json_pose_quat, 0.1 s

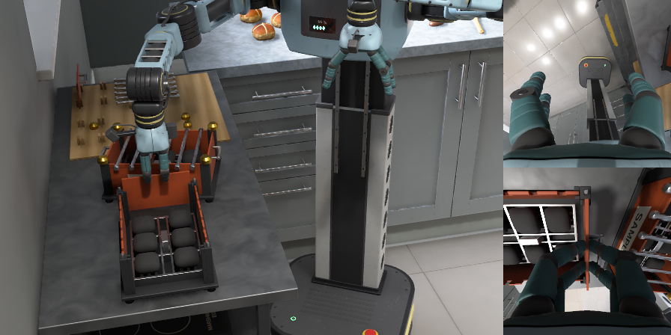R 619 -275 134, -6 -4 -100, -87 -49 7, 0, tips 19 -7 130, 19 7 130, -19 7 130, -19 -7 130. L 397 109 296, 0 0 -100, 0 -100 0, 112, tips 19 66 131, 19 -66 131, -19 -66 131, -19 66 131. Base. Camera 1821 395 960, -80 -30 -51, -33 94 -4
{"right": {"position": [0.619, -0.275, 0.134], "rotation": [0.032, 0.863, -0.504, -0.015], "gripper": 0.000, "thumb": [0.019, -0.007, 0.130], "index": [0.019, 0.007, 0.130], "middle": [-0.019, 0.007, 0.130], "ring": [-0.019, -0.007, 0.130]}, "left": {"position": [0.397, 0.109, 0.296], "rotation": [0.000, -1.000, 0.000, 0.001], "gripper": 0.112, "thumb": [0.019, 0.066, 0.131], "index": [0.019, -0.066, 0.131], "middle": [-0.019, -0.066, 0.131], "ring": [-0.019, 0.066, 0.131]}, "base": [0.000, 0.000, 0.000]}

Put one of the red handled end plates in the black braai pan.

{"right": {"position": [0.620, -0.275, 0.111], "rotation": [0.032, 0.863, -0.504, -0.013], "thumb": [0.019, 0.013, 0.118], "index": [0.019, -0.026, 0.106], "middle": [-0.019, -0.026, 0.106], "ring": [-0.019, 0.027, 0.106]}}
